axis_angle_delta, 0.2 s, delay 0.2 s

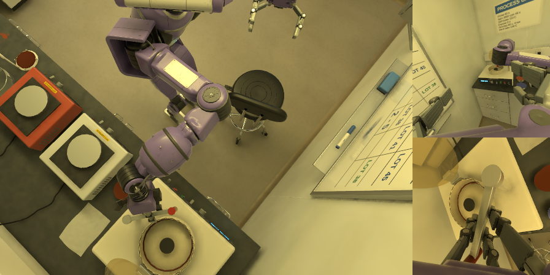R 508 -603 281, 40 -30 -87, -69 53 -50, 18. L 433 95 535, 42 -89 -18, -90 -43 -1, 128. Camera 600 -417 1285, -13 16 -98, 75 66 0

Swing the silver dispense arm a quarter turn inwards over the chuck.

right position: 1.6 -2.0 0.1; rotation: -0.02 -0.01 -1.00 17.5; gripper: 1.6
left position: -0.1 0.0 0.0; rotation: -0.51 -0.48 -0.71 0.1
